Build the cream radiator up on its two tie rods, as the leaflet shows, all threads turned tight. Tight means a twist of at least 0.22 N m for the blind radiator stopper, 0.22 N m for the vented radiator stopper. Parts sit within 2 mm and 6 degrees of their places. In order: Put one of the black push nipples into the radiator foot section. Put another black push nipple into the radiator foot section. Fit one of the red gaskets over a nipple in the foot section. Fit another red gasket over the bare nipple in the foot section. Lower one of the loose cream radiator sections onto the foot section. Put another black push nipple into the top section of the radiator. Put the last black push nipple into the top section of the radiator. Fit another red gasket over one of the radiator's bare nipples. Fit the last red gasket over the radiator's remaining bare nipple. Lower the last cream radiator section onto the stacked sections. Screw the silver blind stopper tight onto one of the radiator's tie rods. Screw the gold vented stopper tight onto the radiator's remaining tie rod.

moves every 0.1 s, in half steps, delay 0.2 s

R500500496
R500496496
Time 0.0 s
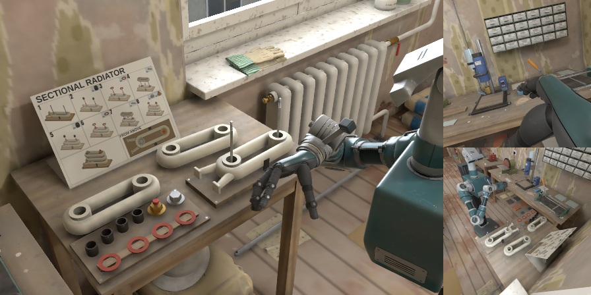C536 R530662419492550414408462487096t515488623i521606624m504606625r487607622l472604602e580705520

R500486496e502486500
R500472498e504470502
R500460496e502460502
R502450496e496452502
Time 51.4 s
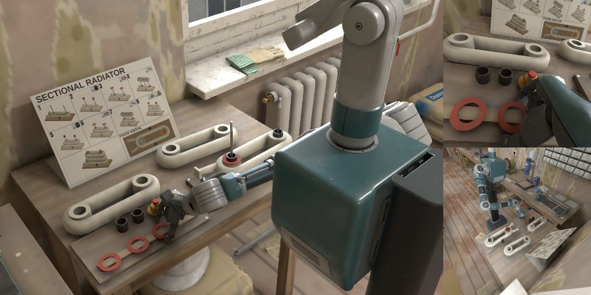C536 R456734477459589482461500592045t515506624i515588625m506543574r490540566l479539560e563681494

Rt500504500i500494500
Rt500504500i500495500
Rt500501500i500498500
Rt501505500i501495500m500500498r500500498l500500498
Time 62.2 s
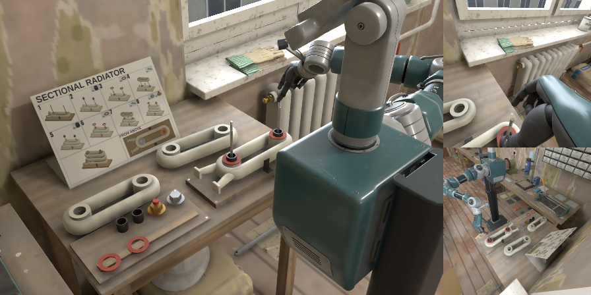C536 R544679567456589509520500598041t515503625i521568625m505550592r489545584l477543575e633634497

Rm500500504r500500504l500503505
Rm500501505r500500504l500501504
Rm500501505r500500504l500501504
Rm500501505r500500504l500501504 B503498503
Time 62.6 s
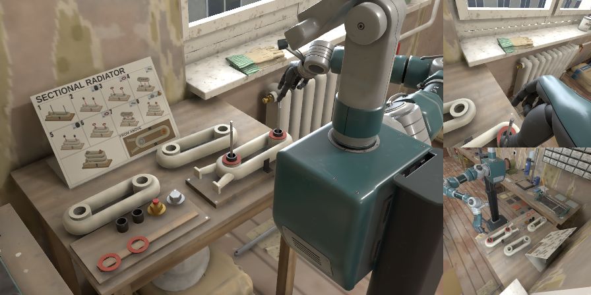C536 R544679567456589509520500598041t515503625i521568625m505550598r489546591l476548583e633634497

Rm500501504r500501504l500501504 B513492513
Rm500501504r500501504l500501504 B526485527
Rm500501504r500501504l500502504 B538478540
Rm500501504r500501504l500502504 B545475547
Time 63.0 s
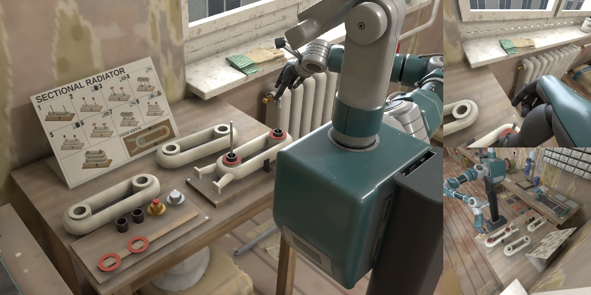C536 R540678569456589509518499598042t515503625i521568625m505551604r489546596l476549589e631634500

Rm500501504r500501504l500502503 B546474548
Rm500502504r500501504l500502503 B541477542
Rm500502504r500501504l500502503 B531483532
Rm500502504r500501504l500502503 B517491518
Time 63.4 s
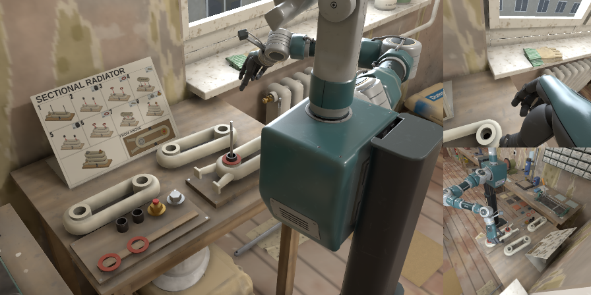C536 R511680588455590502505500600042t515503625i521568625m505553610r489548601l476551593e613635528

Rm499502504r500502504l500502503
Rm499502504r500502504l500502503
Rm500502504r500502504l500502503
Rm500502504r500502504l500502503
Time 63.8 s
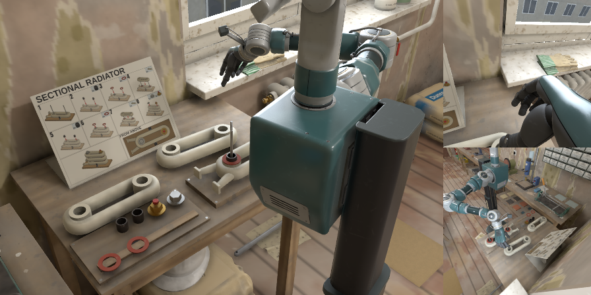C536 R501679592455590500500500600044t515503625i521568625m504555615r489549607l476554597e603634542

Rm500503504r500502504l499503503
Rm500503504r499503504l499503503
Rm500504504r499503504l499503503
Rm500504504r499503504l499503502
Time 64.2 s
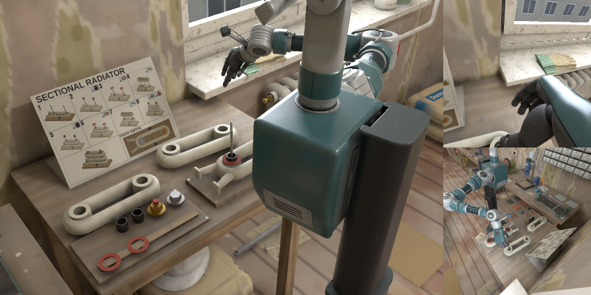C536 R501679592455589500500500600045t515503625i521568625m504559621r489552612l475557601e603635541

Rr500503503l500503502
Rr500503503l500503502
Rr500504503l500503502
R494504496500496498500r500503503l499503502
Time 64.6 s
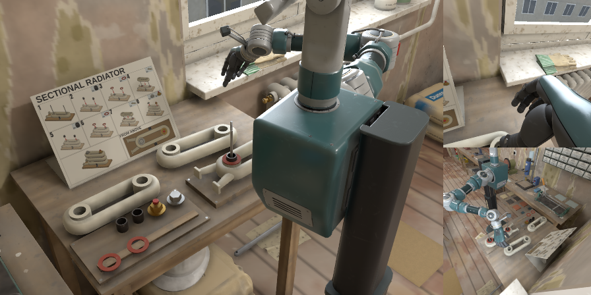C536 R501679592455589500500500600048t515502625i521568625m504563625r488556617l475561605e603634541

R488510495498492496500r500503503l499503502
R480518493497486492500r500502502l499503502
R475524492495480490500l499503502
R469530490493474487500l499504501
